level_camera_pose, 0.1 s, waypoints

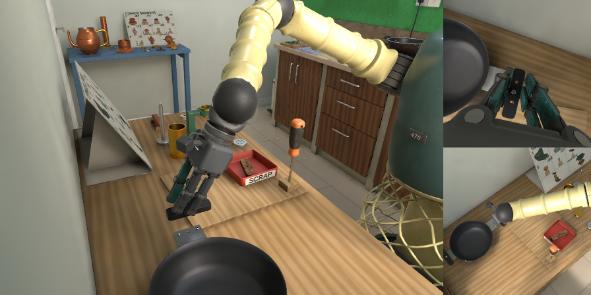R -77 411 547, -45 87 -19, -42 -1 91, 25. Base. Camera 531, 0 46 89, 100 0 0
R481603387455587481458499591025 B500500500

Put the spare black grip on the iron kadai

R481603382455587480457499590000
